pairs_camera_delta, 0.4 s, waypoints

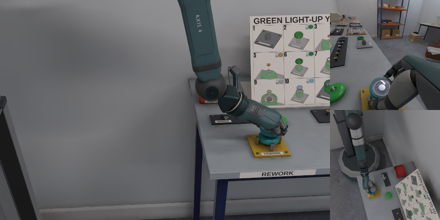R 289 50 968, 40 42 81, 78 31 -54, 33, tips 16 13 124, 15 79 126, 6 43 72. Camera 627, -2 -85 -53

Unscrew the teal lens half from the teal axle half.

position x=+2 y=-3 z=+1 rotation rx=-33.9 ry=-36.1 rz=-8.4 grip=-15 thumb thumb_x=+0 thumb_y=+15 thumb_z=-2 index index_x=+1 index_y=-14 index_z=-2 middle middle_x=+0 middle_y=+0 middle_z=-4
